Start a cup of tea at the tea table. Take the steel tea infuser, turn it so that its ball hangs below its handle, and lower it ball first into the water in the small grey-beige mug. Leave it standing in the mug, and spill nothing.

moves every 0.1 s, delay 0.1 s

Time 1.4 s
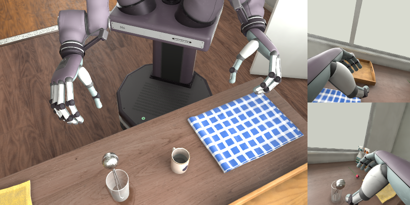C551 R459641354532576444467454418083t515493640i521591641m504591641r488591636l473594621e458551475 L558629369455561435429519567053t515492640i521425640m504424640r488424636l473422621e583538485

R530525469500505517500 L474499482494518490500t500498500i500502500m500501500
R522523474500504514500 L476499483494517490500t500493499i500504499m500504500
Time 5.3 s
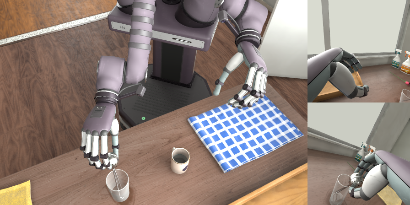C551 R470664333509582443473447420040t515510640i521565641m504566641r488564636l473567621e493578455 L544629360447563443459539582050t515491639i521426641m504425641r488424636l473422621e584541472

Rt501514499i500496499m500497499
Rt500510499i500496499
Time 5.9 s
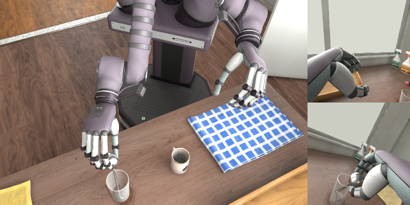C551 R470664333509582443473447419038t515513640i521565641m504567641r488560636l473562621e493578455 L544629360447563443459539582050t515491639i521426641m504425641r488424636l473422621e584541472

R499493502 L497499500
R498486504 L495499498499503498500i500506500m500505500r500505500l500505500
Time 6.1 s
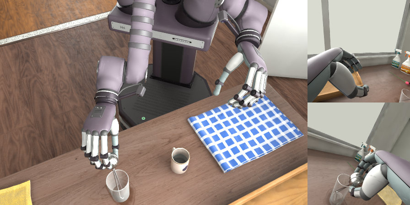C551 R470664333509582443473447419038t515513640i521565641m504566641r488559636l473562621e493578455 L544629360447563443459539582047t515489639i521427641m504426641r488425636l473423621e584541472

R497478506 L492499495498505497500t500500501i500504500m500505500r500505500l500505500
R495467509 L490500493498507496500t500501500i500502499m500501500
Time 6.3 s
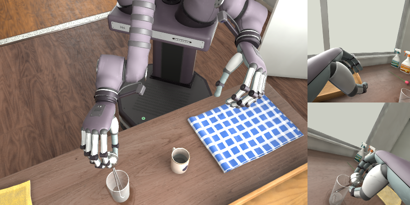C551 R470663334509582443473447419038t515513640i521565641m504566641r488559636l473562621e492577455 L543630359447564444460540583036t515482639i521432641m504430641r488429636l473427621e584541471

R494456511500500499500 L488500491497508495500t500493499i500506498m500503499r500503500l500503500
R490451514499500495500 L486500491497509495500t500497499i500502499m500501499
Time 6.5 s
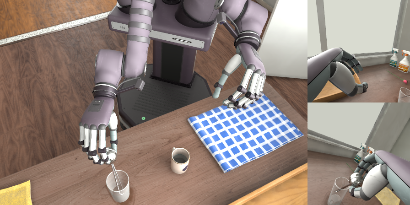C551 R470658335509582443473447420038t515513640i521565641m504566641r488559636l473562621e492573457 L542630358446564445464542584035t515483640i521434641m504433641r488432636l473430621e584541470

R487451516498498489500 L485500490496510494500t500492499i500504499m500503499
R485460516497498484500 L484501490496510494500t500503501i500497501m500501501
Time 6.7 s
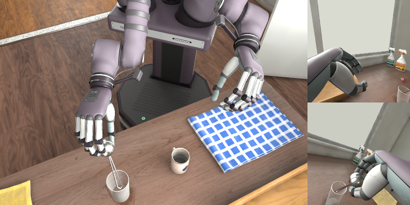C551 R468650337510581443472447420038t515513640i521565641m504566641r488559636l473561621e489567461 L540630356445565447470544585028t515479639i521437639m504434640r488433636l473431621e584542468

R488470514496497480500 L485501490496510494500
R494480512496497478500t500512498m500495498 L485501490497509494500
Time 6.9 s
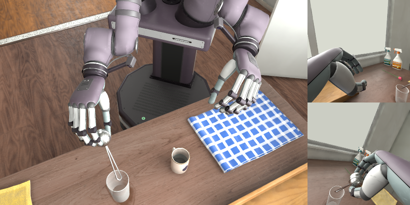C551 R466642339518579442468449420038t515513640i521565641m504566641r488559636l473562621e480560465 L537630354445566449477547585026t515477639i521438639m504435640r488434636l473431621e585543465

R499487511495496477500 L486501490497509494500
R503492509495496477500i500493498 L485502490497510494500
